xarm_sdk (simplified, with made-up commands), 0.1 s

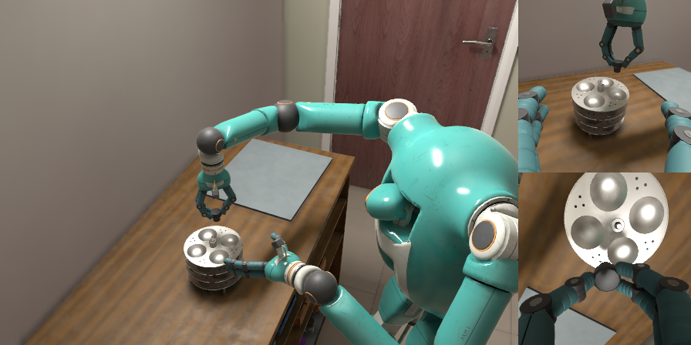R 555 -226 200, 1 -1 -100, 100 -1 1, 21, tips 0 -18 145, 12 19 146, -12 19 146. L 487 -24 220, 47 -85 -25, -87 -49 1, 126, tips 0 75 145, 12 -74 147, -12 -74 147. Base. Camera 627 840 1091, -15 -80 -58, -98 20 -3
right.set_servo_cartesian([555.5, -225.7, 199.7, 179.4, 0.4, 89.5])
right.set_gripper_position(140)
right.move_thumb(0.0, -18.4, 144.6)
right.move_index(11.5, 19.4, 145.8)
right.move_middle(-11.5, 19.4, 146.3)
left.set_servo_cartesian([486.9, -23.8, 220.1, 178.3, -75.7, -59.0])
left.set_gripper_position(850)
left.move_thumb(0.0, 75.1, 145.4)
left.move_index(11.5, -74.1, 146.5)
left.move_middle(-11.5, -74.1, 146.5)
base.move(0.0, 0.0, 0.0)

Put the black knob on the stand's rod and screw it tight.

right.set_servo_cartesian([569.8, -190.1, 197.2, 179.0, 0.4, 96.8])
right.set_gripper_position(42)
right.move_thumb(0.0, 10.6, 129.3)
right.move_index(11.5, -3.4, 136.5)
right.move_middle(-11.5, -3.9, 136.1)
left.set_servo_cartesian([486.8, -23.8, 220.2, 178.3, -75.7, -59.1])
base.move(-0.1, 0.0, 0.0)
